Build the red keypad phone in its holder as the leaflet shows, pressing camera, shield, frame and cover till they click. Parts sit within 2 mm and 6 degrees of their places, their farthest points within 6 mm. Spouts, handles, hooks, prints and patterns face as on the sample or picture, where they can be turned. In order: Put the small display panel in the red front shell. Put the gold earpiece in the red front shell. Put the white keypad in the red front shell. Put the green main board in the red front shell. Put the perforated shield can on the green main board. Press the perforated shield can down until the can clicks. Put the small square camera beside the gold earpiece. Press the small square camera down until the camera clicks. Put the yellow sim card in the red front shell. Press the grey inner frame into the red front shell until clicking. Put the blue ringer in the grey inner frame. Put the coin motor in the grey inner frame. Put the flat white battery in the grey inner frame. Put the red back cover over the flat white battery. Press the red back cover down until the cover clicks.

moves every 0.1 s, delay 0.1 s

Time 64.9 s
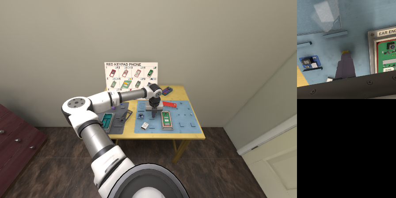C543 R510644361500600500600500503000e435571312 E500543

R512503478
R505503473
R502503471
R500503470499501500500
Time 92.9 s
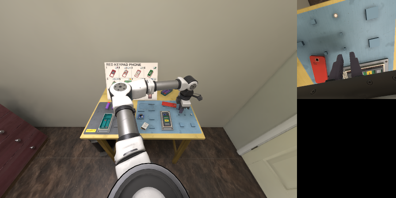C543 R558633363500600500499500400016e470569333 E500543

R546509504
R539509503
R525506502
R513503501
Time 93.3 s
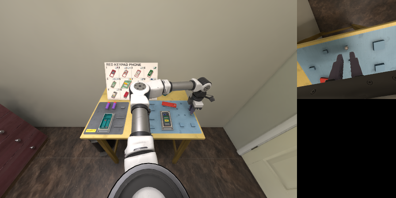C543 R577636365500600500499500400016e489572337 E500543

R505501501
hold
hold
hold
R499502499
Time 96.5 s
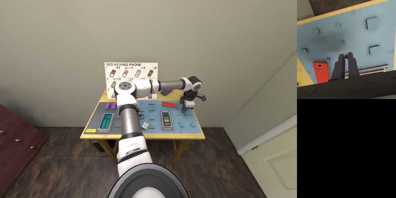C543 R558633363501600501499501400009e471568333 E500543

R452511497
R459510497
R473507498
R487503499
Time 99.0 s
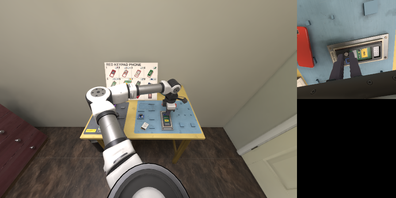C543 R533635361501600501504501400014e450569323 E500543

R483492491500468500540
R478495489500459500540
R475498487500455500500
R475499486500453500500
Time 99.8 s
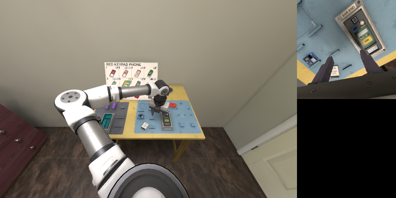C543 R514632351500600501595500470064e435562310 E500543

R476501487500452500500e481496477
R475503487500452500500
R475507487500453500500
R476511487500454500500
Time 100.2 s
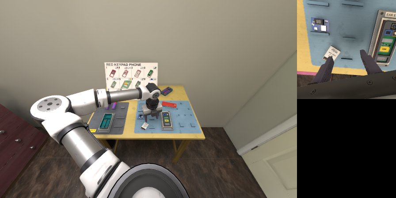C543 R503633346500600501592499539064e427560300 E500543

R478512488499458500500
R482511490500465500500
R488508493500477500500
R494504497500488500500
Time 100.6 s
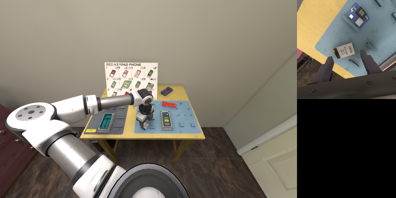C543 R494638341500600501556499583064e422559291 E500543

R498502499
hold
hold
R500502500
R500504501
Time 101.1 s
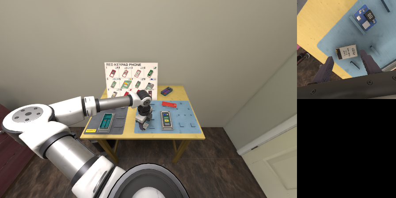C543 R493639340500600501550499586064e421559289 E500543

R500505501
R500505501
R500507500
R500509500
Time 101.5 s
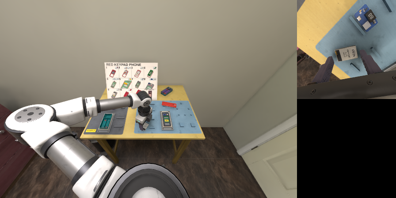C543 R493641341500600501550499586064e421560290 E500543

R500508500
R500505500
R500502500
hold
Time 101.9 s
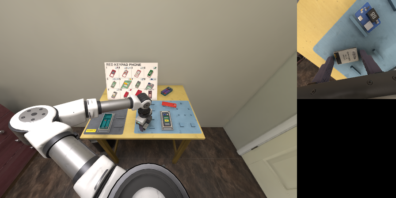C543 R493644341500600501550499586064e421561291 E500543

R500500500500500501486
hold
hold
hold
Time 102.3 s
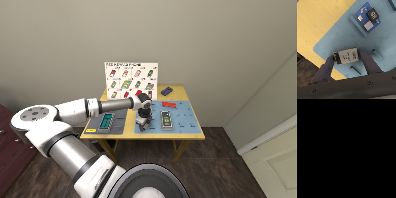C543 R493644341500600501550499586064e421561291 E500543

hold
hold
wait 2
R500498500
R500494500
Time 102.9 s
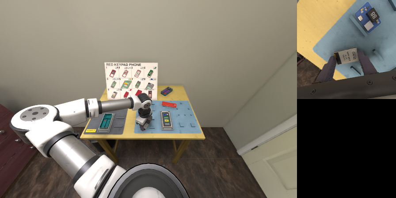C543 R493644341500600501550499586052e421561291 E500543

R502487501500503500500
R504481502499508499500
R510479504499520500500
R516480505500533500500e507498511
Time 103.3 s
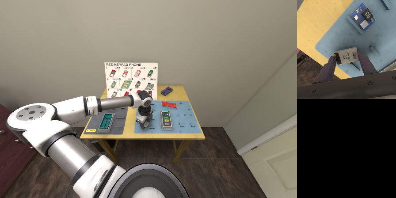C543 R494639341500600501555499583052e421559291 E500543

R521485507500543500500e510503517
R524492508500548500500
R525497508500551500500
R525500508500551500500
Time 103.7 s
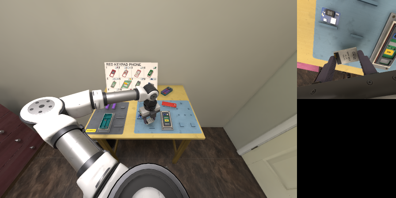C543 R502632344500600501592500538052e426559298 E500543

R525500508500551500500
R526500508500552500500
R526501509500552500500
R525502509500552500500
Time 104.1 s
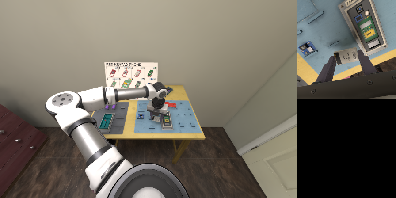C543 R513632347500600501593501463052e433562308 E500543

R525505508500551499500
R525508507501550499500
R522509507501546499500
R518509506500539500500
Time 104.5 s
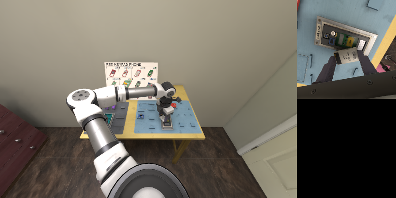C543 R525634351501600502541501409052e441566316 E500543

R512506504500525500500
R506503502500513500500
R502501501
R501500500500502500500
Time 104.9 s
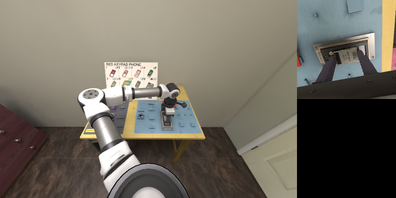C543 R530637352501600501501501400052e445568320 E500543

hold
R500500500
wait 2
R500501500
R499503499
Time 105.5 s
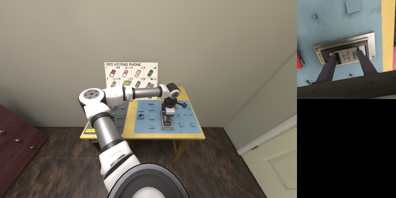C543 R530637353501600501499501400052e446568320 E500543

R499504499
R500503500
R500502500
R500502500500500500505
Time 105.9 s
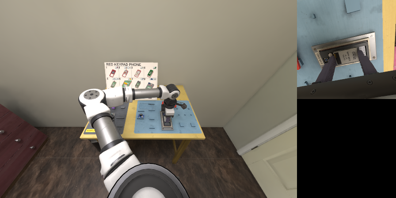C543 R530638352501600501500501400052e445569320 E500543

hold
hold
hold
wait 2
R500495500
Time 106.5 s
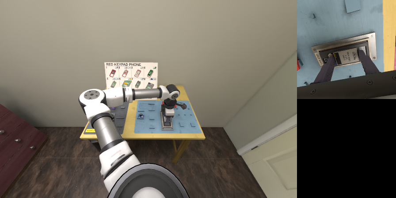C543 R530639352501600501500501400057e445569320 E500543

R500491500500500500460
R500493500500500500460
R500498500500500500460
hold
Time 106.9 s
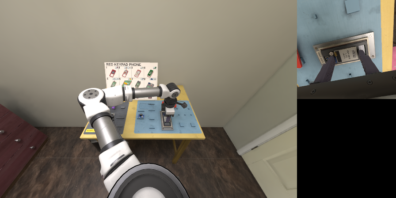C543 R530636352501600501500501400056e445568320 E500543

R500500500500500500466
hold
hold
hold
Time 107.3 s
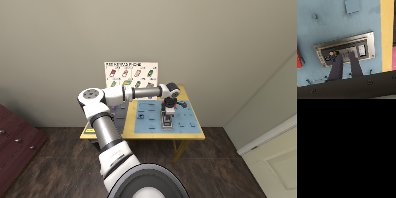C543 R530636352501600501500501400017e445568320 E500543

hold
hold
R500501500
R500504500
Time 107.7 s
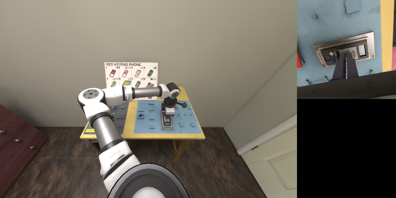C543 R530636352501600501500501400005e445568320 E500543

R501506500
R501507500
R500507500
R500507500
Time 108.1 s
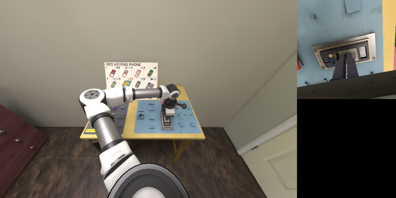C543 R530639352501600501500501400005e446569320 E500543

R500508500499500501500
R500510500
R500513500
R500514500
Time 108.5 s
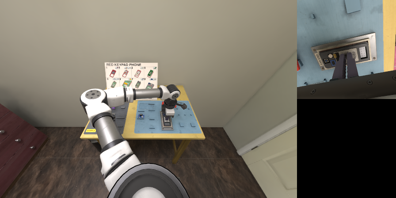C543 R531639353500600501499501400005e446569321 E500543

R500515500
hold
hold
R500517500
R500518500
R500519500
R500520500
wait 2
R500516500
R500511500
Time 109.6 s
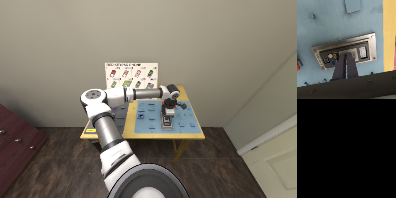C543 R531639353500600501499501400005e447570322 E500543

R500506500
R500501500
R500499500
R500497500
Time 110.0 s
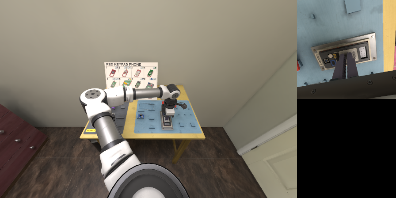C543 R530638352500600500499500400005e446569321 E500543

R500492501
R501489504500500500540
R504488513499502500540
R507489524497504500540
